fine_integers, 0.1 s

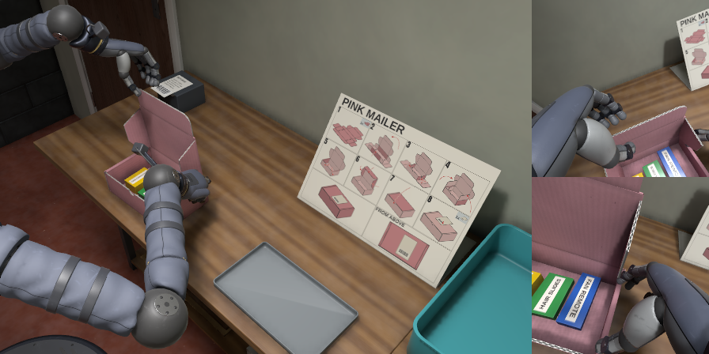R 533 -132 862, -2 40 -92, 100 -1 -3, 86, tips 18 -5 124, 26 95 125, 6 96 125, -10 40 64, -21 39 58. L 574 18 1096, 7 -34 -94, -100 -6 -5, 35, tips 15 -22 124, 21 -72 125, 4 -72 125, -12 -73 122, -28 -75 109. Base. Camera 41 -922 1750, 52 53 -67, 71 -71 0
53321,-13247,86235,-20015,-19666,-3912,8564,1755,-514,12395,2551,9514,12529,622,9586,12535,-968,3997,6439,-2122,3885,5842,57352,1814,109640,21149,-19992,4201,3478,1496,-2197,12444,2091,-7198,12532,439,-7153,12517,-1230,-7292,12170,-2761,-7492,10943,0,0,0

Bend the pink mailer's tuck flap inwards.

53072,-13098,84311,-20179,-19631,-3761,8184,1536,-80,12429,2352,9535,12529,620,9607,12535,-975,3995,6429,-2095,3883,5855,59378,1946,108363,21233,-19917,4185,3628,1484,-2091,12464,2089,-7282,12541,439,-7190,12528,-1233,-7281,12171,-2727,-7469,10942,-10,0,1
